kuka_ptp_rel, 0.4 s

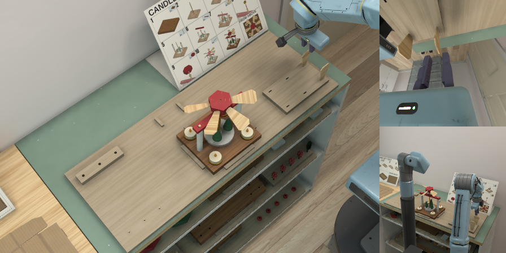R joints -25 24 -19 98 -22 70 80, 543 59 135, 0 -17 -98, 100 -2 0, 22. Torso joints 451. Base. Camera -96 1037 1400, 43 -33 -84, -66 -75 -5

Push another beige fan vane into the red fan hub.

PTP_REL {A1 -0.09, A2 0.92, A3 0.13, A4 2.50, A5 1.53, A6 -4.10, A7 1.69}
